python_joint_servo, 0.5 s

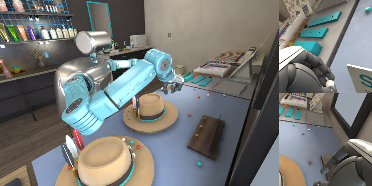R joints 108 62 -66 93 105 -75 22, 562 -260 1062, -14 40 -91, 94 34 0, 9, tips 16 30 124, 16 64 125, 7 44 74. L joints 92 51 -75 60 62 -58 31, 699 461 849, 0 1 -100, -95 -30 0, 10, tips 15 -33 124, 24 -58 125, 6 -58 125. Torso joints 187. Base. Camera 467 -794 1320, -8 90 -44, 100 6 -6
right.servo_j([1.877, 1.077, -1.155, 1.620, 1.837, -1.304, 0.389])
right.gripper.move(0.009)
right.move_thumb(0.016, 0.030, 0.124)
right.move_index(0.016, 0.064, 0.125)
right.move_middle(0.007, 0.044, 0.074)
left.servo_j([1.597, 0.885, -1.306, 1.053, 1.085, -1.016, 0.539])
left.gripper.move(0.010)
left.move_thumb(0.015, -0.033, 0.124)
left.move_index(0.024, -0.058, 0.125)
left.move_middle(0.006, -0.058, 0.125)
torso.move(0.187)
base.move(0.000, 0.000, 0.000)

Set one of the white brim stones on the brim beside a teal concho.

right.move_thumb(0.015, 0.030, 0.124)
left.servo_j([1.647, 1.067, -1.221, 1.534, 1.272, -1.164, 0.345])
left.gripper.move(0.000)
left.move_thumb(0.016, -0.045, 0.120)
left.move_index(0.023, -0.052, 0.123)
left.move_middle(0.006, -0.052, 0.122)
